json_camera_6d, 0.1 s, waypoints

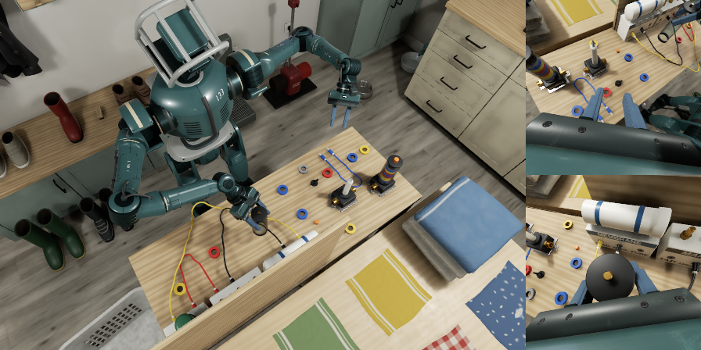R -4 157 1166, 59 64 49, -47 77 -44, 57. L 286 -193 1258, -12 93 35, -98 -17 10, 35. Base. Camera 1264, -1 -50 -87
{"right": {"position": [-0.004, 0.157, 1.166], "rotation": [0.659, -0.027, -0.751, -0.468, 0.768, -0.438], "gripper": 0.057}, "left": {"position": [0.286, -0.193, 1.258], "rotation": [-0.155, 0.334, -0.930, -0.980, -0.168, 0.103], "gripper": 0.035}, "base": [0.000, 0.000, 0.000]}

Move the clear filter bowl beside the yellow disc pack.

{"right": {"position": [-0.040, 0.186, 1.150], "rotation": [0.658, -0.022, -0.753, -0.473, 0.766, -0.436], "gripper": 0.054}, "left": {"position": [0.286, -0.193, 1.257], "rotation": [-0.151, 0.331, -0.931, -0.981, -0.165, 0.100], "gripper": 0.035}, "base": [0.000, 0.000, 0.001]}
